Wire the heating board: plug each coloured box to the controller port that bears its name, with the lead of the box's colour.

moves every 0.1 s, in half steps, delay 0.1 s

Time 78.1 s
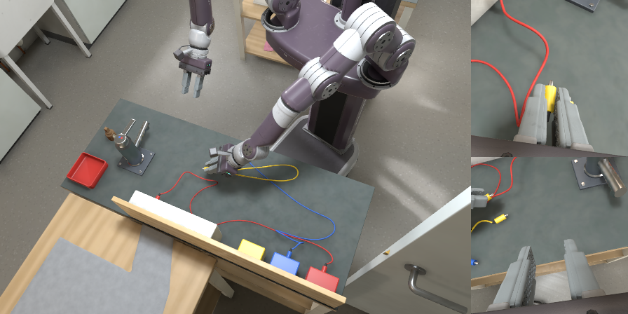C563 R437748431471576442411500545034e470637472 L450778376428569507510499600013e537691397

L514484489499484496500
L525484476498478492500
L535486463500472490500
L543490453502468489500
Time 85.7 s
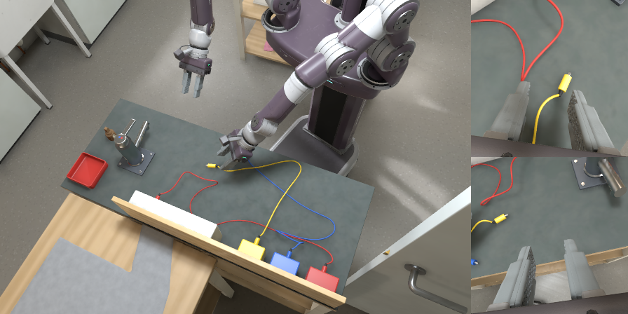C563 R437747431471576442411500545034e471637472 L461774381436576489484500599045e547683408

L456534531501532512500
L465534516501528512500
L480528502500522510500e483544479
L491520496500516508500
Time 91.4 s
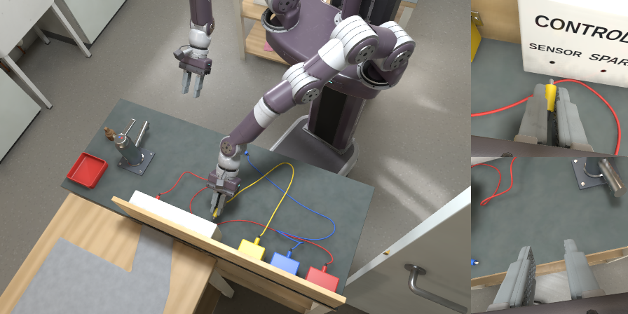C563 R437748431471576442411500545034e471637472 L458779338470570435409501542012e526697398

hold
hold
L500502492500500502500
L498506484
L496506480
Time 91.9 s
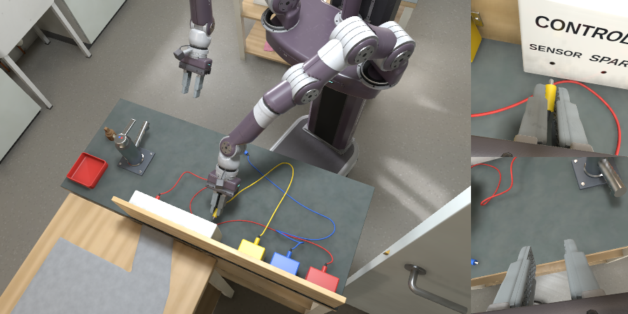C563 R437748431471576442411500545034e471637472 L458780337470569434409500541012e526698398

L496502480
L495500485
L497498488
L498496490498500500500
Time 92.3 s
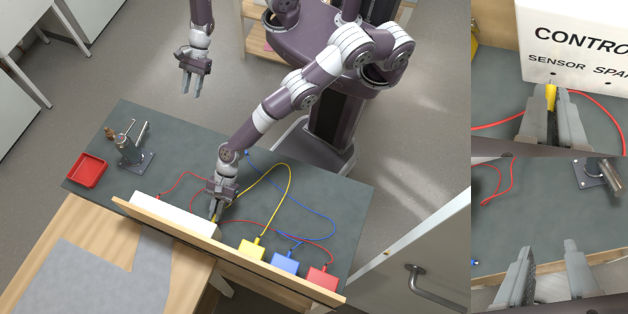C563 R437748431471576442411500545034e471637472 L456781333470569434409500541012e525701396

L498496490
L497498488
L499498486
L496498484
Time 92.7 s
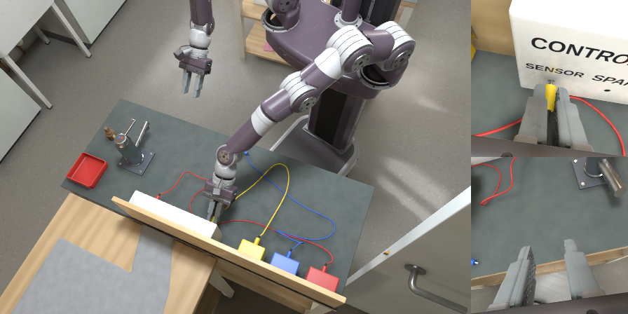C563 R437748431471576442411500545034e471637472 L455781331470569434409500541012e524702395

L496498480
L493498477
L492496473
L493494479497500503500
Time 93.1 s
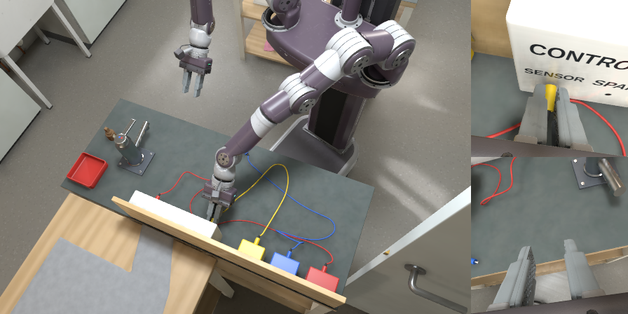C563 R438747432471576442411500545034e471637472 L454781330470570435409500542012e523703393

L496492480
hold
L496490482
L500492490
L503494497
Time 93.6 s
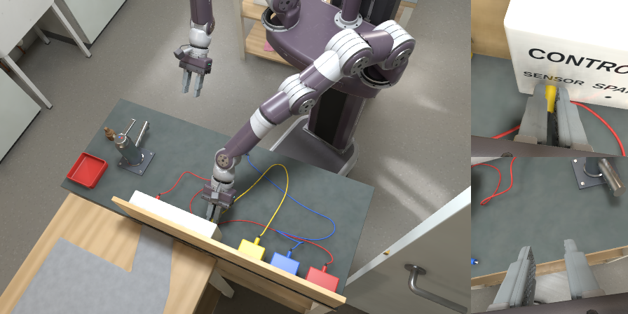C563 R437747432471576442411500545034e471637472 L454781329470570435409500542012e523702393

L505496503
L507496505
L507496505
hold
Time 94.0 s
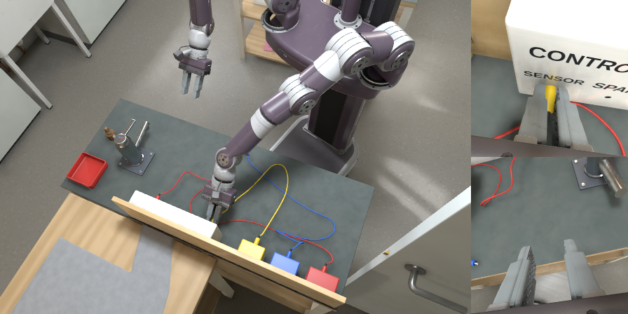C563 R437748431471576442411500545034e471637472 L454781329469569434409500542012e524702394

hold
hold
R506500501505504497511 L505496503500500500518
R508502500513510493500 L504496501500500500522
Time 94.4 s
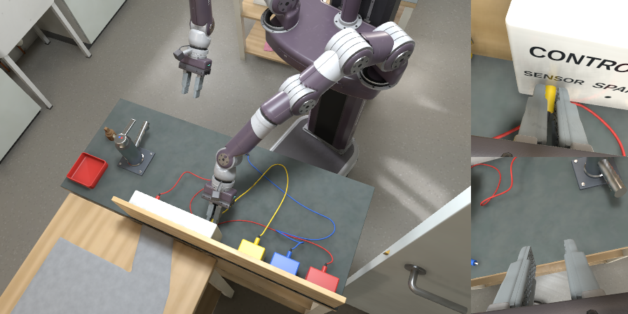C563 R437748431471576442411500545034e471637472 L454781329469568434409499542012e524703394

R512506497518516490500 L506492509
R515508495522520489500 L509484514
R519512494526522486500 L514476524
R523512491525524484500 L517470529
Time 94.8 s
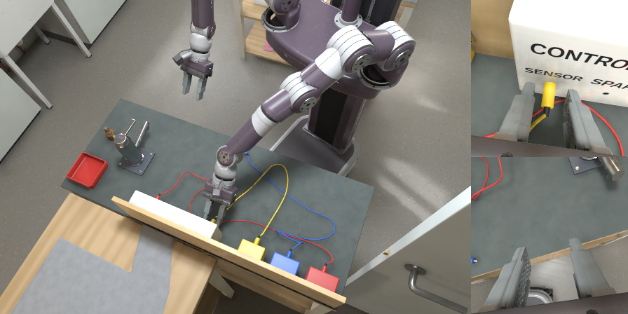C563 R439749431471584454416501555045e475635468 L455780331469568434409499542034e525701395

R526514488523526483500 L519466537
R528514486521528483500 L521464538
R531516481517532484500 L530468534506504499500
R534518478511534487500 L545472525509510496500
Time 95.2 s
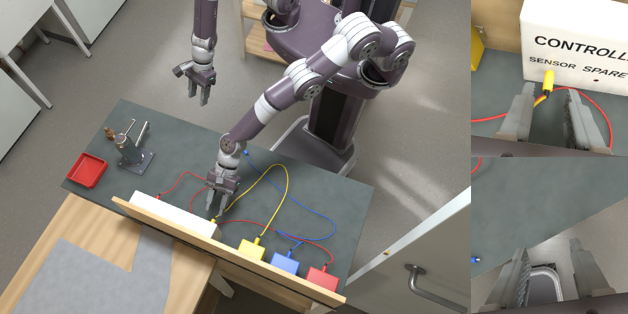C563 R444753428475593474428500569045e480635460 L458773338469568434409499542034e528692399

R535520474507536494500 L568472518513514493500
R537520473502538502500 L589470515514516491500
R537520473499540504500 L603468512514518491500
R537522471497540505500 L608470508514518491500
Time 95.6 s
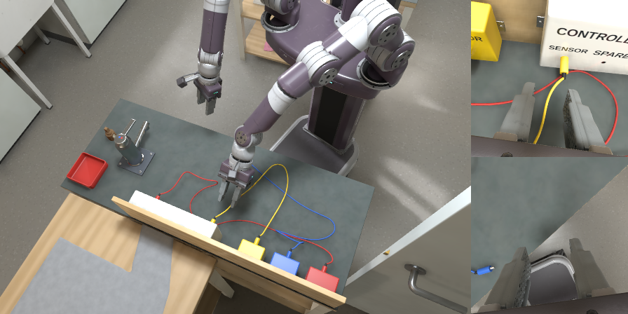C563 R450757422476596486448500586045e487641456 L470767342466574442414499550034e537678400

R534524470497540507500 L612470504512518491500
R532524470498540509500 L611472502508518492500
R533522472498538509500 L611472500505518495500
R533520474496538509500 L611472500503518497500
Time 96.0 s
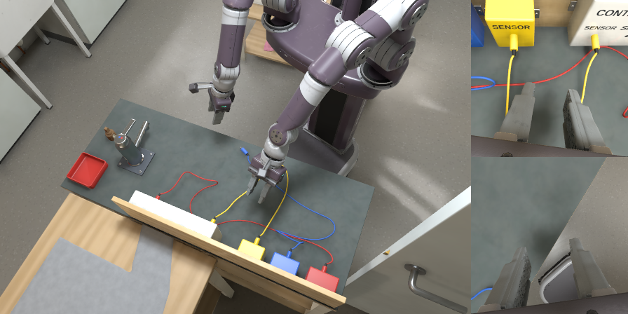C563 R457762416469595493475499597045e495650453 L493760343463580453421500561034e553664399

R533520474496538511500 L611470500502518498500
R531520475499538513500 L608472498500518500500e571468515
R528520477501534512500e514524482 L598474496498518502500e554462504
R526518480501530512500e520532461 L589474494495516503500
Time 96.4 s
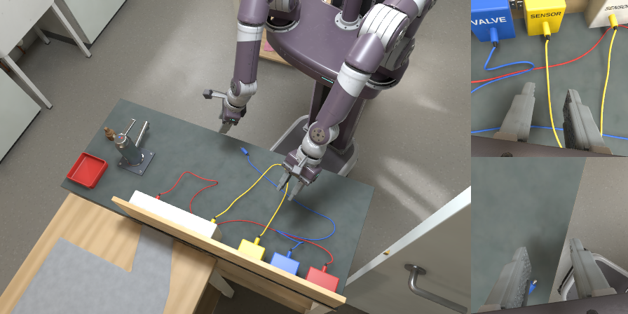C563 R464767410461592501503500600045e501657447 L515754342457581459430499571034e570657403

R526518478501530512500 L585474493493516504500
R526520478503532514500 L581478494493516506500
R528520477504534516500 L569480497495514507500
R530520479504536516500 L551484499497510505500
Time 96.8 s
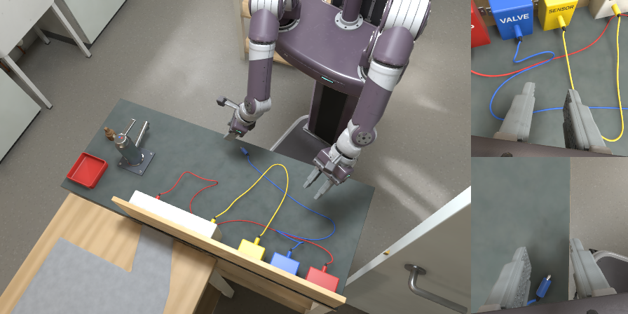C563 R470771405454588513526499597045e506665438 L533750341450578462439500579034e578649402

R529522481505536515500 L529490500497506503500
R527522482507534515500 L513494501
R527522484507534515500 L503498503500502500500
R525522484509534514500
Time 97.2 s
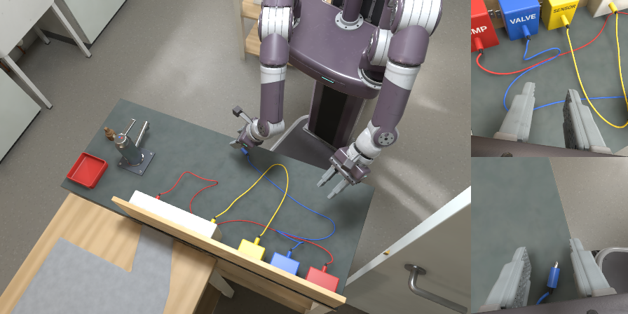C563 R476776401450581530550500586045e510677428 L541748340446575463443500582034e582648402

R522522487509532512500 L500498502
R519520492508528510500
R514516497508524508500
R506510501506518507500
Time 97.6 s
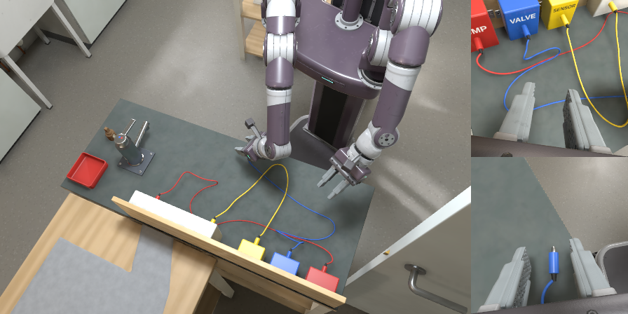C563 R481781397452574547569500572045e512690420 L541748340446575463444500583034e582647401

R503506503503510503500
hold
hold
hold
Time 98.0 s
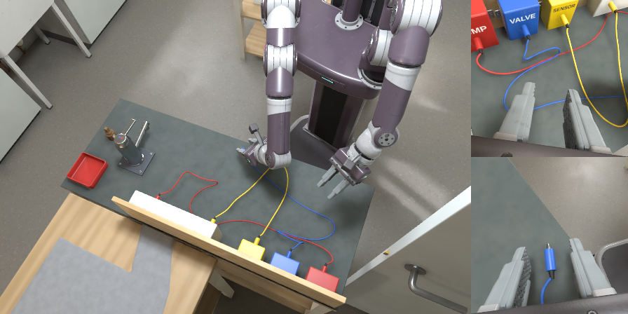C563 R482783397454571554576500566045e512696418 L541748340446575463444500583034e582647401

hold
L499498504
R497498503
L499498504
L499498504
hold
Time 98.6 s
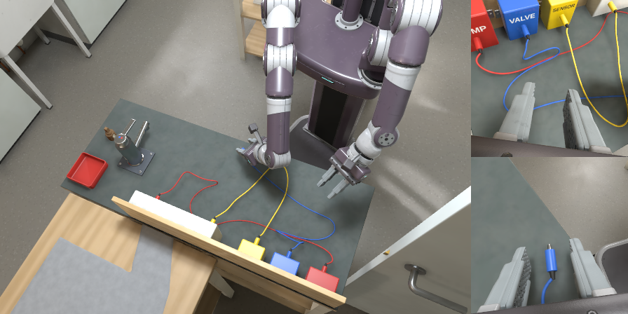C563 R482782397454571553575500566045e512696418 L540748340445575463444500583034e582647401

hold
R498512500500502500481
R498522500498504500500
R498526500
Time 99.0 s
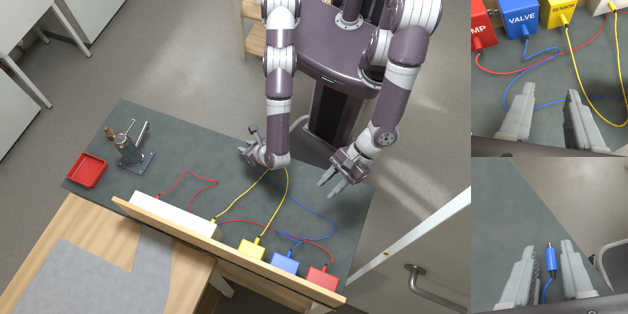C563 R481784397454571554576500565026e512697418 L540748341445575463444500583034e582647401

R498524500
R498520502500500500500
R501516504
hold
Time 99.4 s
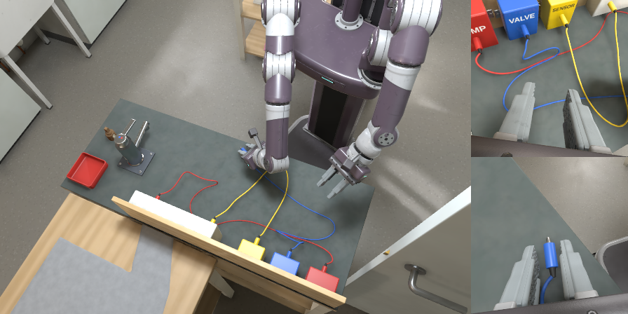C563 R481789397455571554577500564026e511702417 L540748341445575463444500583034e582647401

R500502502
hold
hold
R498498502500500500474
hold
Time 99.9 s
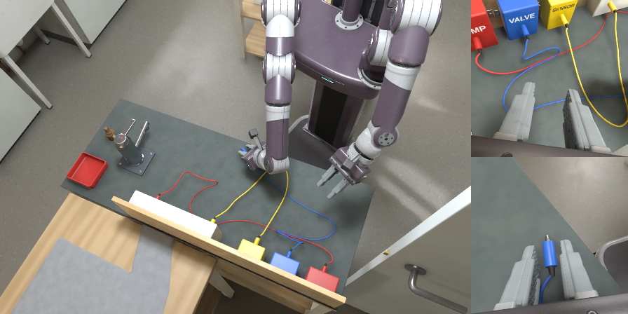C563 R481790397455571554577500564026e512703417 L540748341445575463444500583034e582647401

hold
hold
R500494502
R500474502
